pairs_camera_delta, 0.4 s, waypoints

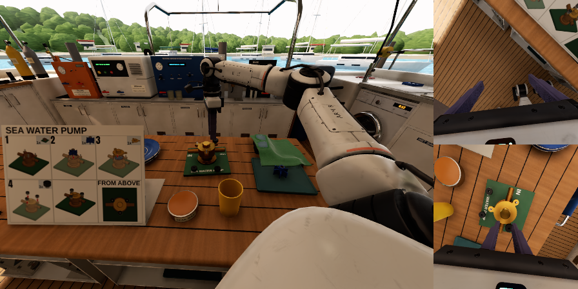R -20 -45 631, -1 84 54, -19 -53 83, 34. L -468 241 155, 0 84 54, 69 -39 61, 128. Base. Head -46 33. Camera 446, 0 -84 -54

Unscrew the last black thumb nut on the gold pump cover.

R: position x=+13 y=+1 z=+21 rotation rx=+0.2 ry=+10.1 rz=+6.2 | L: position x=+0 y=+0 z=+0 | base forward=+0 left=+0 turn_left=+0.0
